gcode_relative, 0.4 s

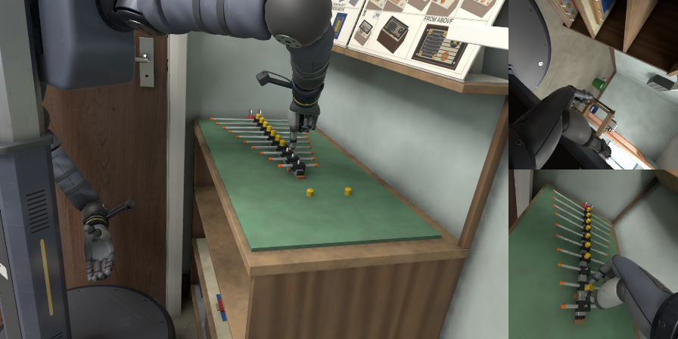R 398 -385 885, -1 0 -100, 88 47 0, 3, tips 15 34 124, 16 59 125, 7 45 63, -10 42 56, -22 41 51. L 0 -103 621, -67 -57 48, 5 61 79, 96, tips 15 12 123, 21 -106 124, 4 -106 125, -13 -107 122, -28 -104 102. Base. Camera -488 -865 1217, 77 51 -38, 58 -81 9

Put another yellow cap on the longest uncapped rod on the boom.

T1 G91 G1 X39.3 Y34.6 Z-11.1 A0.0 B0.0 C-6.3 S0.5
